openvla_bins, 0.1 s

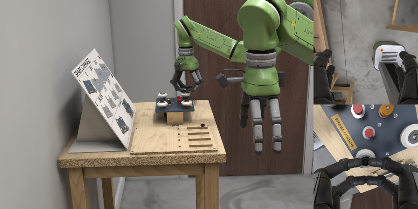R 121 -51 1601, 5 95 30, -89 -9 45, 9, tips 18 -13 131, 18 12 131, -18 7 128, -18 -6 128. L 219 63 858, 5 95 30, 1 -30 95, 126, tips 18 74 147, 18 -74 147, -18 -74 147, -18 74 147. Base. Camera 1336, -5 -95 -30

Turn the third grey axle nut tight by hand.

130 128 126 130 164 139 0 128 128 128 128 128 128 128 128 128 128 128 128 128 128 128 128 128 128 255 128 128 128 128 128 128 128 128 128 128 128 128 128 128 128
